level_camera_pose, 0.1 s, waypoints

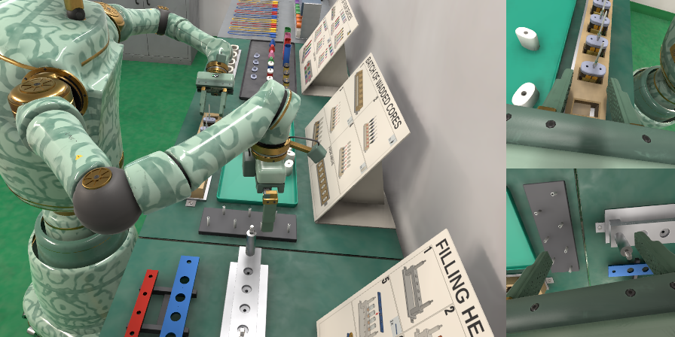R 50 530 591, 0 100 0, 8 0 -100, 110. L -90 606 1075, -6 55 -83, -100 1 7, 46. Base. Camera 678, 3 60 80, 100 -5 0
R512633398500600500508500400110 L477651519494555417400501507046 B500500500

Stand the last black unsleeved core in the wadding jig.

L480649521495565424400498505046 B499500499
